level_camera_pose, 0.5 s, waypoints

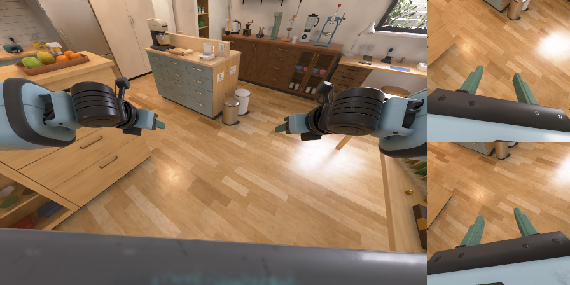R 249 308 368, -7 74 67, 100 1 10, 60. L -210 308 390, 11 74 66, 98 1 -17, 60. Base. Head 3 45. Camera 670, 0 71 70, 100 0 0
R562577342493574567600501510060 L447577347511574566598501483060 B500500500 E500500

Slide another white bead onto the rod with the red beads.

B534506481 E500499
